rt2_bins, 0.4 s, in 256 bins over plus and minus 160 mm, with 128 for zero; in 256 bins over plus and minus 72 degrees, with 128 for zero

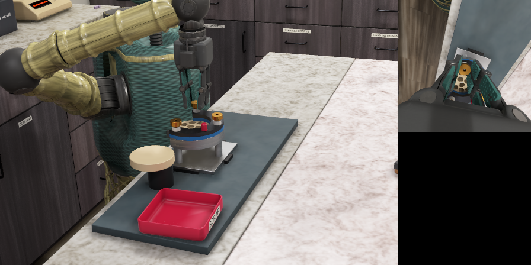R 688 -83 1161, 0 0 -100, 64 77 0, 22. Camera 2058 -535 1700, -87 29 -40, 34 94 -5

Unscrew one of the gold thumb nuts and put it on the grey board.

0 128 128 128 128 128 209 255
